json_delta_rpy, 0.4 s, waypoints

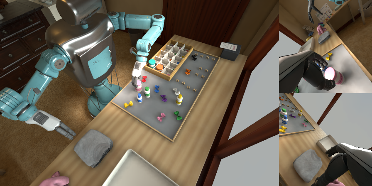R 417 -458 212, 0 0 -100, 99 17 0, 96, tips 15 -12 123, 21 106 124, 4 106 125. L 469 18 105, 0 0 -100, -26 97 0, 52, tips 15 -14 124, 21 -81 125, 4 -82 125. Base. Camera 850 -415 763, -39 45 -81, 81 58 -7

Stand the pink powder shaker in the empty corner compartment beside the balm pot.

{"right": {"position": {"x": 0.0, "y": 0.0, "z": 0.1}, "thumb": {"thumb_x": 0.0, "thumb_y": 0.1, "thumb_z": 0.0}}, "left": {"position": {"x": 0.3, "y": -0.1, "z": -15.2}, "grip": 0.55, "thumb": {"thumb_x": 0.1, "thumb_y": 1.4, "thumb_z": 0.0}, "index": {"index_x": 1.0, "index_y": -0.1, "index_z": 0.0}, "middle": {"middle_x": 0.0, "middle_y": 1.9, "middle_z": 0.0}}, "base": {"forward": 0.1, "left": 0.3, "turn_left": 0.0}}
